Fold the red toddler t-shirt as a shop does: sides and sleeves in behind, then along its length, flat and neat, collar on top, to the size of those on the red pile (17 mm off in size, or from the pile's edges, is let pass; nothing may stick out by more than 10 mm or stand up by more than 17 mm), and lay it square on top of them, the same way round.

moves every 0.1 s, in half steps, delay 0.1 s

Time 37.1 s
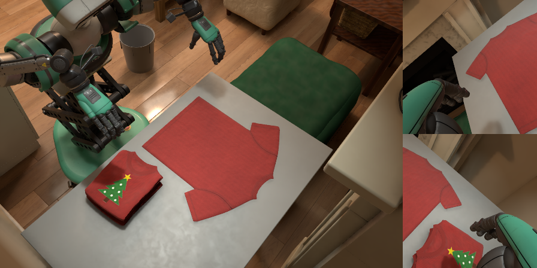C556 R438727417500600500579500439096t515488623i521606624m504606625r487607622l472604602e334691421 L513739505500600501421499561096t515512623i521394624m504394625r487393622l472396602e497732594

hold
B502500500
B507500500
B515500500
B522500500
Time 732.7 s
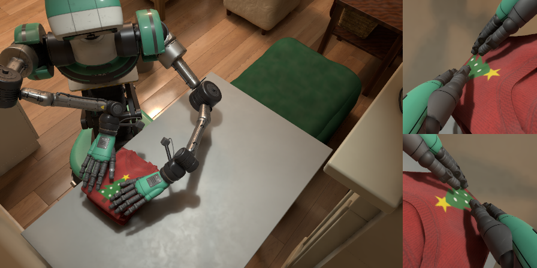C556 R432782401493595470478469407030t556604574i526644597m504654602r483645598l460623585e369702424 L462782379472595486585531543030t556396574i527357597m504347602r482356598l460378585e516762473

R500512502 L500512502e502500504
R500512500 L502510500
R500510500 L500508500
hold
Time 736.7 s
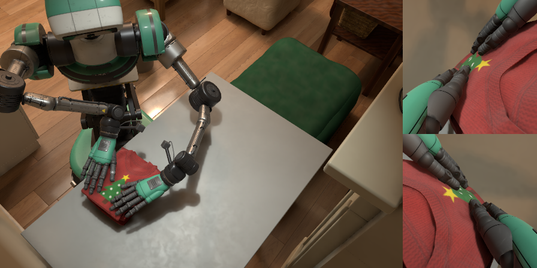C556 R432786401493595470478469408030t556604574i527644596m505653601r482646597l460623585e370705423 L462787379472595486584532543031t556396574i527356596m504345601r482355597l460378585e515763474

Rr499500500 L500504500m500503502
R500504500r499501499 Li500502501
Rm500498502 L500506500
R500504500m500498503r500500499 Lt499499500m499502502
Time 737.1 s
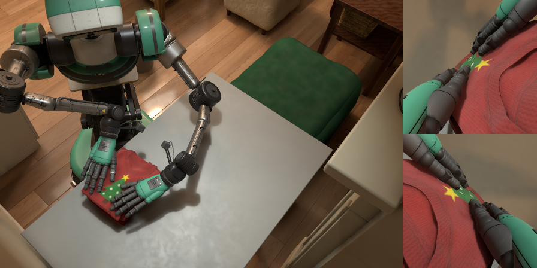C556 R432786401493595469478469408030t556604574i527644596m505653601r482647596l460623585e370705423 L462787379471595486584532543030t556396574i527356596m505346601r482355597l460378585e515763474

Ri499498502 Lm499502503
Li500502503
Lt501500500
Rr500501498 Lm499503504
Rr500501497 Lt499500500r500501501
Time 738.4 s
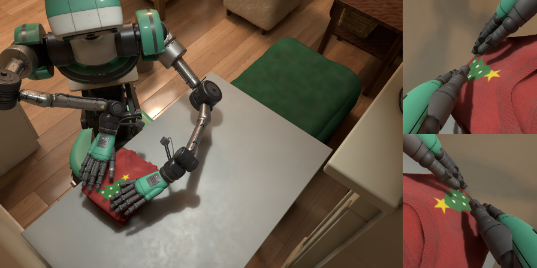C556 R432779401492595470478469408029t556604574i526643598m504653603r482646597l460623585e367702424 L462780379473595486584531544027t555396574i527359600m504348604r482354597l460378585e516761473

R507472509502500498500 L507470509t501500500i500497497
R514472519m500501499e507482509 L514470519502500498500m500499499
R519476524502500500500 L519474524
R521482528502500502500m500501498 L521482526500500498500i500499498
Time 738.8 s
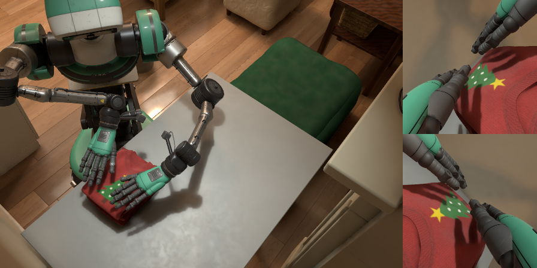C556 R434773404493595471477470407030t556604574i526644597m505654601r482645597l460623585e368699426 L464774382474596487585529544030t556396574i527356597m504347602r482355598l460378585e519758474

R519490528504500500500 L521490526502500498500t501500500i500500499
R519494526 L519494526502500498500i500501500
R517496526m500501498 L519496526502500498500
R517498526502500500500m500501498 L519498526
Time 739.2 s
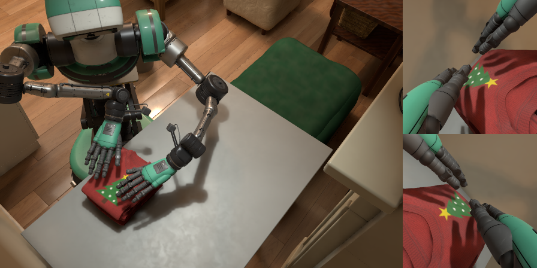C556 R438772410493596473477472407029t556604574i526644597m505652604r482645597l460623585e372699426 L469773387476596487585527545029t557396574i527357597m504347602r482355598l460378585e522758478

R517498528m500502497 L521498524t499500500
R517498526502500500500 L521498524502500498500
R515498525502500500500m500503496 L520498522
R515500525 L518498522
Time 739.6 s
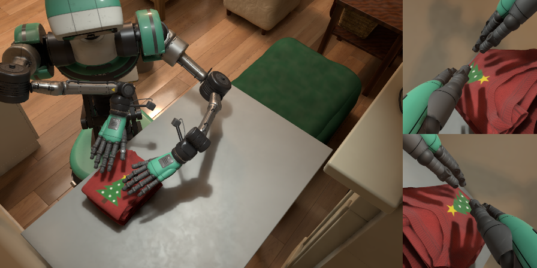C556 R442771415494596474477473406029t556604574i526644597m505651606r482645597l460623585e376699427 L473772392477597488585526545029t556396574i527357597m504347602r482355598l460378585e526758483

R513500525502500500500 L518498520
R513500523502500500500 L518498520500500498500e516490520
R510498517 L514500515
R505498510
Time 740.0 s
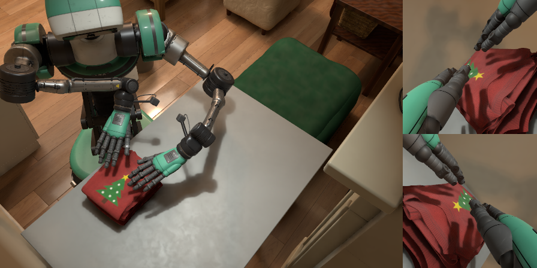C556 R445771420494597475477474406029t556604574i526644597m505651606r482645597l460623585e380700428 L476772396478597488586526545029t556396574i527357597m504347602r482355598l460378585e528757487

L500500502502500500500
hold
R500500500
R500504500 L500504500
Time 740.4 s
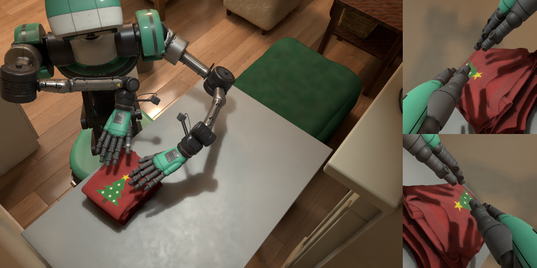C556 R445771420494597475477474406029t556604574i526644597m505651606r482645597l460623585e380700428 L476772396478597488586525545029t556396574i527357597m504347602r482355598l460378585e528757487

R498510498498500500500 L498510498498500502500
R495516494494500501500e508500503 L498516496496500504500
R495520494492498501500e510500503 L495520494497500506500
R495522494492498503500e514506502 L495522494497500508500
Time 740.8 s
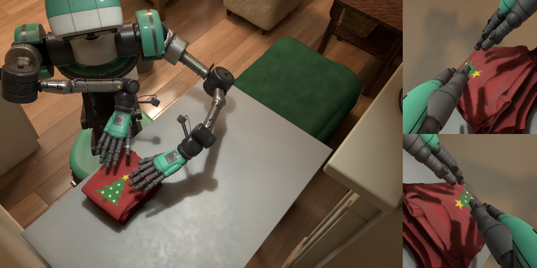C556 R444774419493596472477471407029t556604574i526644597m505651606r482645597l460623585e381700428 L476775395475596487585528545029t556396574i527357597m504347602r482355598l460378585e528759488

R495522494494500503500e512506501 L495522494497500506500
R495524492494500503500 L495524494497500506500
R497518492494500501500 L495518494497500506500
R496518496496500500500 L496518496
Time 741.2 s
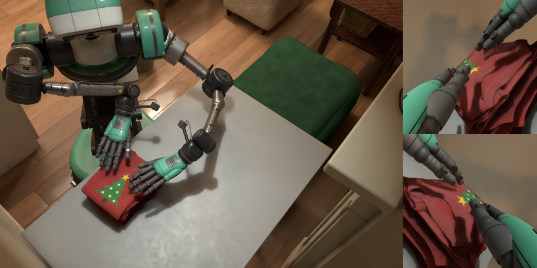C556 R443779418492594468478467408029t556604574i526644597m505651606r482645597l460623585e384702428 L475780394470594485583533544029t556396574i527357597m504347602r482355598l460378585e527761489

R498516498 L498514498498500502500
R500516500 L498514500
R500514500 L500514500
R500512502 L500514500
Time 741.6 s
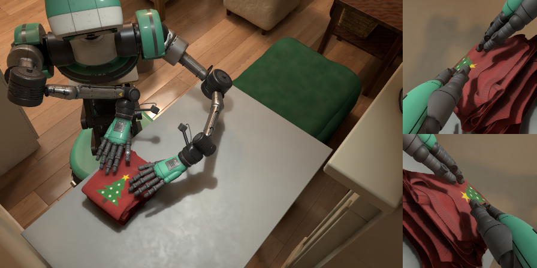C556 R443782417492594467478466408029t556604574i526644597m505651606r482645597l460623585e385703428 L474783394469594484583535544029t556396574i527357597m504347602r482355598l460378585e527763489

R500512502 L500514500
R500514500 L500514502
R500514500 L500514502
R498512500 L500512500
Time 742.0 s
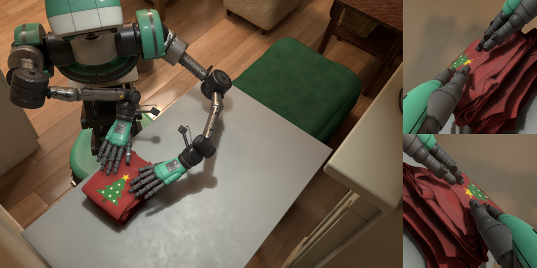C556 R443785417492594467478466408029t556604574i526644597m504651605r482645597l460623585e386705427 L474786394469594484583534544029t556396574i527357596m504347602r482355598l460378585e526764490

Rm500503496
R500502500500500500500m500503495
Rm500504495
Rm500504494 Lm501501501
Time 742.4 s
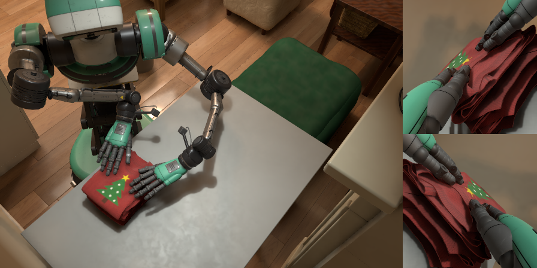C556 R443786417492594466478465409030t556604574i526644597m504653603r482645597l460623585e386706427 L474786394469594484583535544030t556396574i527357596m504346601r482355598l460378585e526764490

Rm500503494
Rm500503493
R500502500 L500502500
R500504500m500501497 L500504500
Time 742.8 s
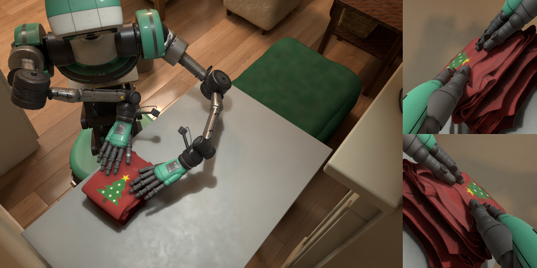C556 R443786417492594467478466409031t556604574i526644597m504656597r482645597l460623585e386706427 L474786394469594484583535544029t556396574i527357596m505346601r482355598l460378585e526764490

R500504502m500498503r500500501
R500504502 L500504502
R498506500i500500499m500497504 Li500500501m500501502
R498506500m500498503 L500504500
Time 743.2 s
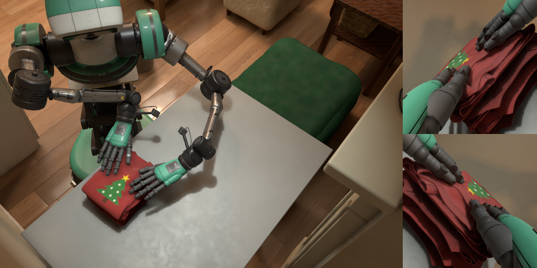C556 R443787417492594467478466409031t556604574i527644597m504655599r482646597l460623585e387706427 L475787394469594484583535544030t556396574i527356596m505346601r482355598l460378585e526765490

R500504500m500498503r500499501
R500504500m500498504 L498504500
Ri500499501 L500504500m499502502
R500504500m500497504 L500504500i500501501
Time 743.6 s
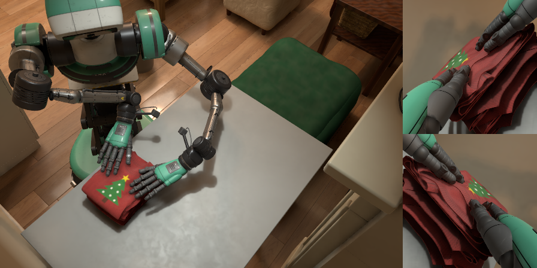C556 R443787417492594466478465409031t556604574i527644595m505655600r483646596l460623585e387706427 L474787394469594484583535544030t556396574i527356596m504346601r482355597l460378585e526765490

Ri501498502r499498501 L500504500
L500506500
R500504500i500498502m500496503 Lm500503503
Ri500498502m500497503r500498502 Li500501502r500500499
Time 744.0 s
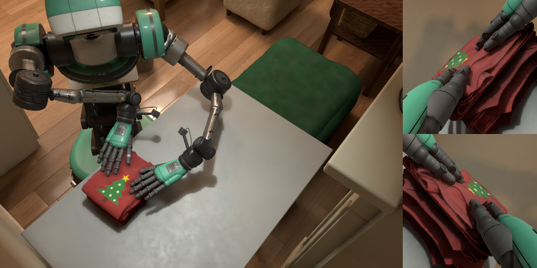C556 R443787417492594466478465409031t556604574i527644596m504655601r482645596l460623585e387707427 L474788394468593484583536544030t556396574i527356596m504345601r482355597l460378585e526765490

Ri500498503m500496504 Lr500500499
Li500502502r500500499
Rr500498503 Li500501500m500504504r500501499
Li500501500r500501498
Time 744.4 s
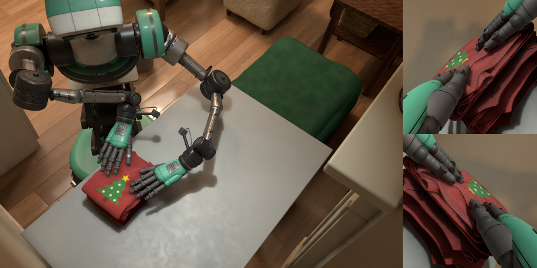C556 R443787417492594466478465409030t556604574i527644596m505654600r482645597l460623585e387707427 L474788394468593483583536543030t556396574i527356596m504346601r482356599l460378585e526765490

Rm499495505 Li500502502
R500504500 L500504500m500503504r500499495
Rm499495505 Lr500499497
Rm500495505 Lm500504505r500500499
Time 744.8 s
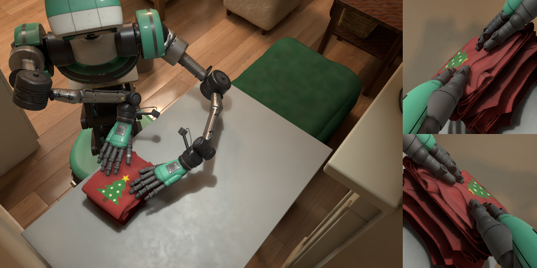C556 R443787417492593465478464409030t556604574i527644597m504654601r482645597l460623585e387707427 L474788394468593484583536544030t556396574i527356596m504346601r482355595l460378585e526765490

Rm500496506 Lr500500502
Rr501498502
Rm500495506 Lr500501503
Rm500497503
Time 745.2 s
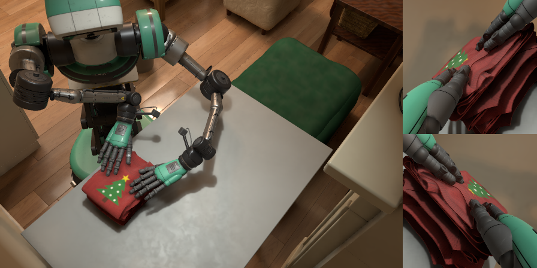C556 R443787417492593465478464409030t556604574i527643597m504654602r483645597l460623585e388707427 L474788394468593483583536544030t556396574i527357597m504346601r482355597l460378585e526765490

Rr500498502 Lr500500501
Rm500495505 Li500502503m500504505
hold
R500500500 L500500500
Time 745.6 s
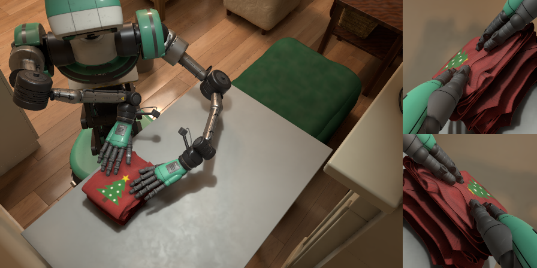C556 R443787417492593465478464409030t556604574i527643597m504654602r482644597l460623585e387707427 L474788394468593483583536544030t556396574i527357597m504346602r482355597l460378585e526765490

R500492500r500499502 L500492500m500505504
R500484500i500498502 L500484500
R500478500 L500478500i501501501
R498474500i500501500 L500474500502502496500i501500499m500501502
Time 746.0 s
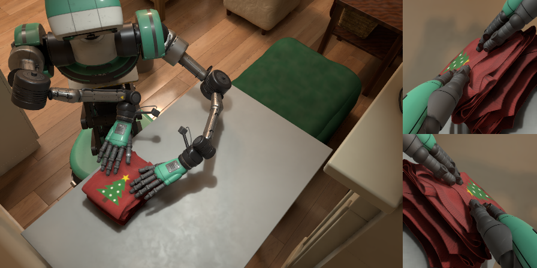C556 R443784417492594466478465409027t556604574i527642599m504650605r482644599l460623585e386705427 L474785394469594484583535544027t556396574i527358599m504350605r482355598l460378585e526764490

R498472500i500502498m500499500r500501499 L498470500i500499498
R498470500502500500500m500503497r500501498 L498470500m500497498
R500470500504500500500m500504496 L500470500502500498500m500497497
R504472504 L505470506502500496500i500499499m500498497
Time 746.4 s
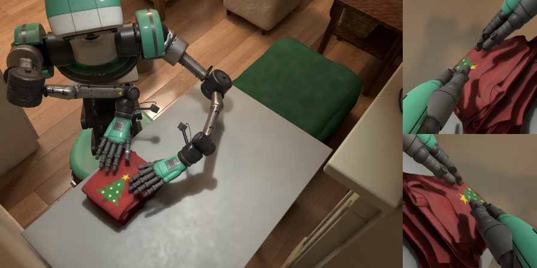C556 R443779417492594468478467408029t556604574i527643597m504652603r482644598l460623585e383703427 L474779394471594485584533543029t556396574i527357597m504348604r482355598l460378585e527762488

R509472513504500498500 L509472513502500496500m500498497
R514474521m500501499e507486509 L516474520m500499499
R519478526504500500500 L519478526502500498500
R521484526504500500500 L519484526504500496500
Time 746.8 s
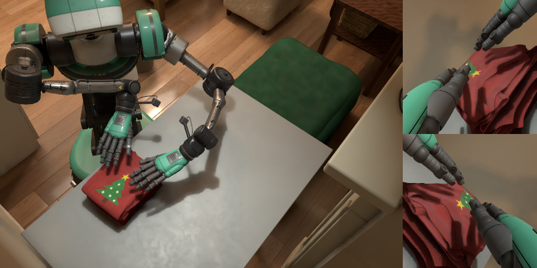C556 R446773422493595471478470407030t556604574i527643597m504654602r482645597l460623585e384700429 L478774398473595486585530544030t556396574i527356596m504346602r482355598l460378585e529759490

R519490526506500499500 L519490524504500496500m500500499
R517492524 L518492522502500496500
R517494524504500500500e516522496 L519494524502500496500m500500499
R517494526504500498500e511534489 L519492524502500496500m500500501
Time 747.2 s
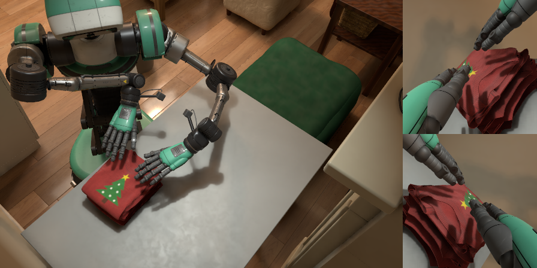C556 R449772426493596473478472407030t556604574i527644597m504654602r482645597l460623585e387702429 L481772402476596487586527544030t556396574i527356596m504346601r482355598l460378585e531757494

R515496525506500497500e511532491 L516494522504500496500
R514496523e516522496 L516496520m500501501
R514496523504500500500e516518500 L516496520502500498500
R513500523e516518500 L516500522502500498500
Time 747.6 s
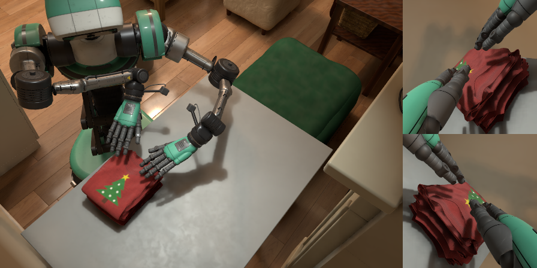C556 R452771431494597476477475406030t556604574i527643597m504654602r482645597l460623585e390707428 L485772407478597489586524545028t556396574i527356596m504349605r482355598l460378585e534756498

R513498523504500500500e512512501 L514498521502500496500m500501500
R510500517 L512500515m500497496
L505498508
hold
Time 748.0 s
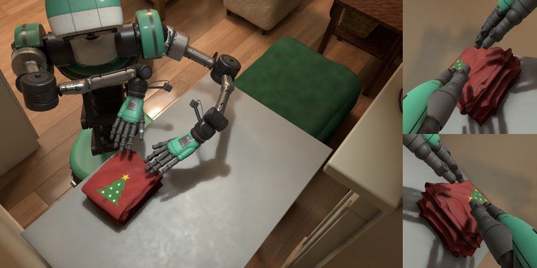C556 R454771435494597477477477405030t556604574i527643597m504654602r482645597l460623585e392709429 L487771410480597489586523545028t556396574i527356596m504350607r482355598l460378585e535754501

hold
hold
R498502496 L496504496
R495506490 L493508493m500501500
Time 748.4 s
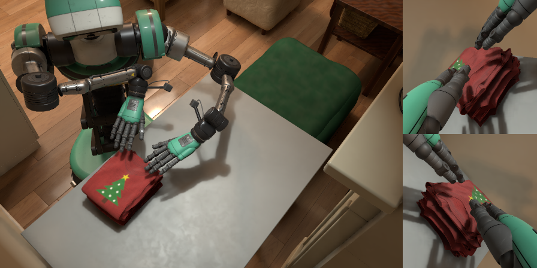C556 R454771434494597478477477405030t556604574i527644597m504654602r482645597l460623585e392709429 L487772410480597489586523545028t556396574i527356596m504350606r482355598l460378585e535755501

R493510487 L491510491m500497496
R493512487e491520489 L489510489500500502500m500496495
R490512485498500498500e486526485 L489512489
R490512483e484524486 L487514487
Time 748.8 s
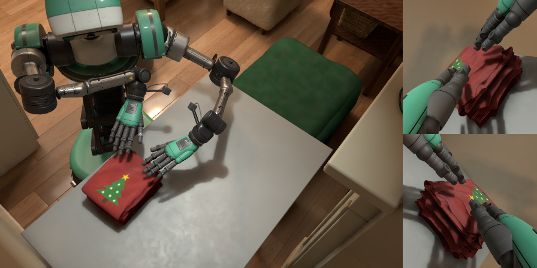C556 R452774431495597477477476406030t556604574i527644597m504654602r482645597l460623585e390712426 L485775407479597490586523545028t556396574i527356596m504350606r482355598l460378585e534756499

R490512483 L489514487
R493512487 L489512489
R493512489498498500500 L489510491498500502500
R495510490e494488501 L491510493
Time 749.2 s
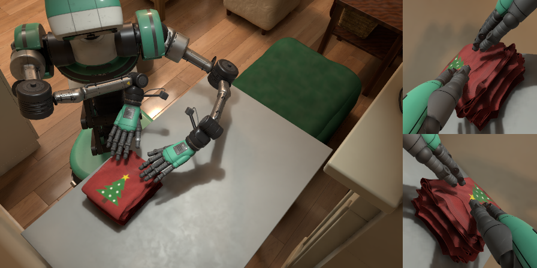C556 R451776428495597476478476406030t556604574i527644597m504654602r482645597l460623585e387714425 L483777405479597489586524545028t556396574i527356596m504350606r482355598l460378585e532758497

R497510492 L496512496m500501500
R500512498 L498514498m500497496
R500516500 L500516500m500496495
R500518500e502518496 L500516500
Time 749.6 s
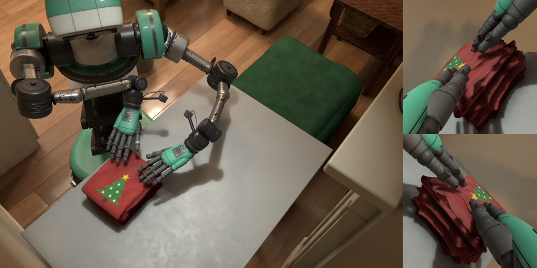C556 R451779427495597476478475406030t556604574i527643597m504654602r482645597l460623585e387713425 L482780405478597489586524545027t556396574i527356596m504351607r482355598l460378585e532759497

R500516500e502520496 L500514500
R500516502e504518498 L500514500
R498516502e502520496 L500516502
R500514500e502522496 L500514502
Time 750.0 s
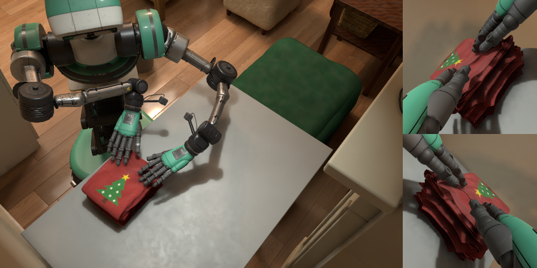C556 R451782428495597476478475406030t556604574i527644597m504654602r482645597l460623585e388717424 L482783405478597489586524545028t556396574i527356596m504350606r482355598l460378585e532760498

R500510500 L498510500m500501500
L500502500m500500499
R500500504e502510500 Lm500500499
R502498504e500514498 L502502504m500495493
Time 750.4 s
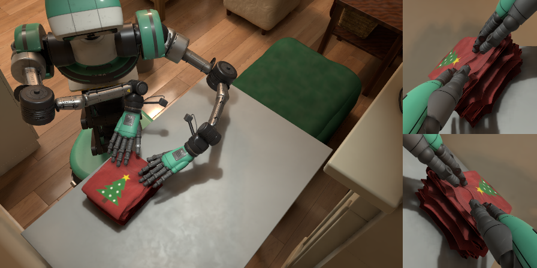C556 R451784428495597476478475406030t556604574i527644597m504654602r482645597l460623585e388720424 L482784405478597489586525545028t556396574i527356596m504350606r482355598l460378585e532760498

R504500504e502518498 L505502506m500495492
R504502504e502518498 L505502506m500495492
R505500506e504512500 L505500506m501498495
R503498506e504504502 L505498506m501498494
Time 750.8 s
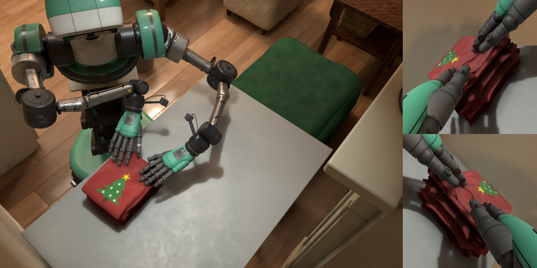C556 R452784428495597476478475406030t556604574i527644597m504654601r482645597l460623585e388723424 L483784406478597489586525545030t556396574i527356596m504345601r482355598l460378585e532760499

R503500508m500499501e506498503 L505500506
R503500506 L503500506m500500501
Lm500502504
Lm500504506
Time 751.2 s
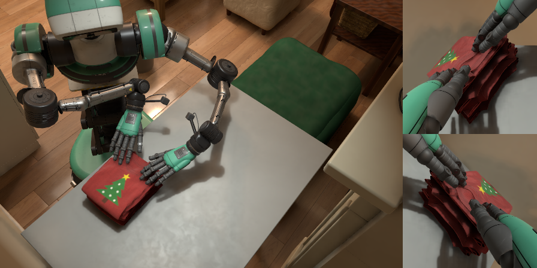C556 R452784429495597476478475406030t556604574i527644597m504654602r482645597l460623585e389723424 L483784407478597489586525545030t556396574i527356596m505346600r482355598l460378585e532760500

L500498500m500501502
hold
hold
Rm501499501
hold
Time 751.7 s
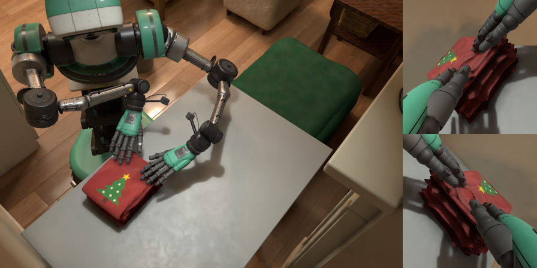C556 R452784429495597476478475406030t556604574i527644597m505653602r482645597l460623585e389723424 L484784407478597489586525545030t556396574i527356596m505346601r482355598l460378585e532760500

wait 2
R500504502502502502500 L498502500
R502510502 L498506500
Rm500499501
R500504502 Lm500501501
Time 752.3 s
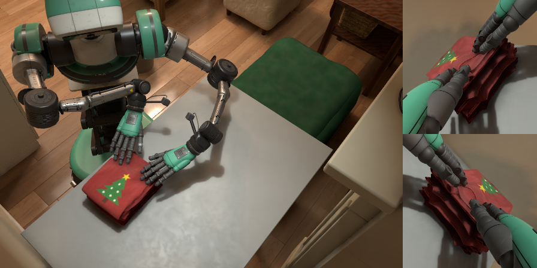C556 R452785430494597476477476406031t556604574i527644597m504655600r482645597l460623585e390724424 L483785407478597489586525545030t556396574i527356596m505346601r482355597l460378585e532760500

R500502504 L500500502
R502502504m500497503 L502502504
R502500504 L503502506
R505500506m500497504r500499502 L503500506
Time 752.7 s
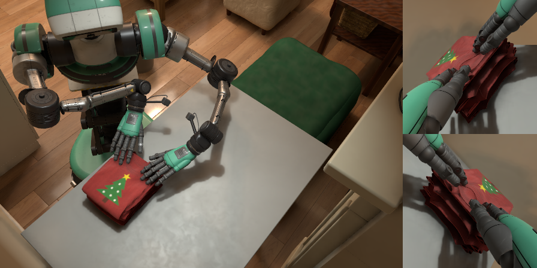C556 R453785430494597476477475406030t556604574i527644597m504654600r482645596l460623585e391724424 L484785407478597489586525545030t556396574i527356596m504346601r482355597l460378585e533760501

Rm500497504 L502500504
R503500506m500496505e506494503 L504500504m500502502
R503500506 L505500506e504492504
Le505490506
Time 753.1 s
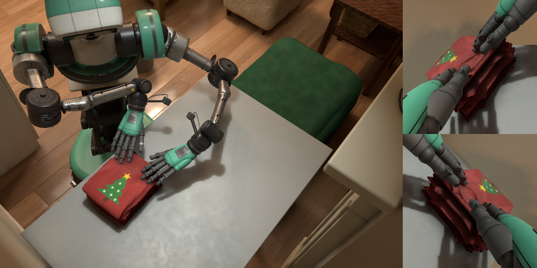C556 R453785431494597476477475406030t556604574i527644597m504654601r482645597l460623585e392723425 L484785408478597489586525545030t556396574i527356596m504346601r482355597l460378585e533759502

R502502504m501496505 Lm500502503
Rm501496505
Lm501502503
Rm501495505
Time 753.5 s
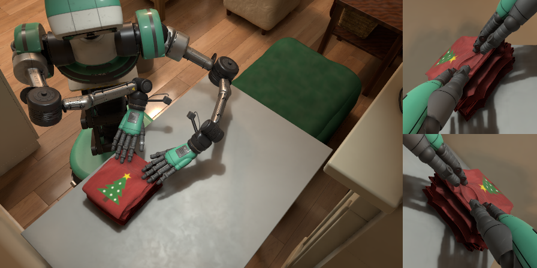C556 R453785431494597476477475406030t556604574i527644597m504654601r482645597l460623585e392723425 L484785408478597489586525545030t556396574i527356596m504346602r482355597l460378585e533758502

L500500502
Rm501495505r500498501
Rm501495505
hold
Rm501495506
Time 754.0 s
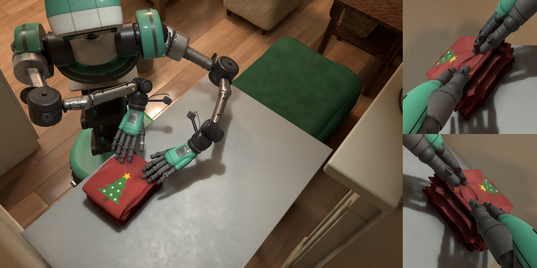C556 R453785431494597476477475406030t556604574i527644597m504654601r482644597l460623585e392723425 L484785408478597489586525545030t556396574i527356596m504346602r482355597l460378585e533758502

hold
hold
Rm502494506
Rr500500502 Lm502503502
hold
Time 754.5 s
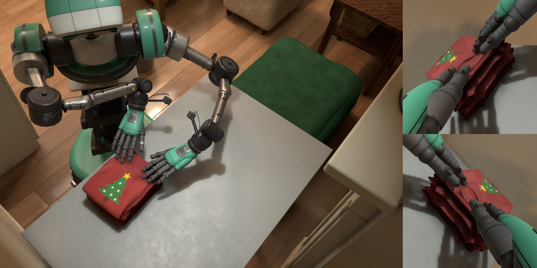C556 R453785431494597476477475406030t556604574i527644597m504654602r482645597l460623585e392723425 L484785408478597489586525545030t556396574i527356596m504347602r482355597l460378585e533758502

hold
R500502500502500500500
Rr500500499
Rr500501499
Rr500499500 Lm501501502
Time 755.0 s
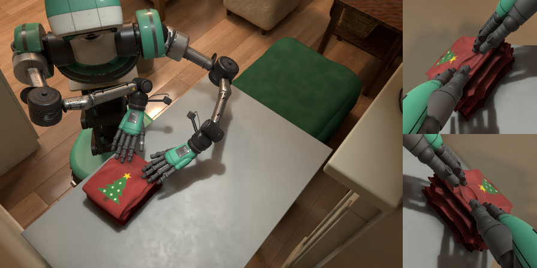C556 R453785431494597476477475406030t556604574i527644597m505653602r482645598l460623585e392723425 L484785408478597489586525545029t556396574i527356596m505347602r482355597l460378585e533758502

Rm501495506r500499501
hold
hold
Lm500502502
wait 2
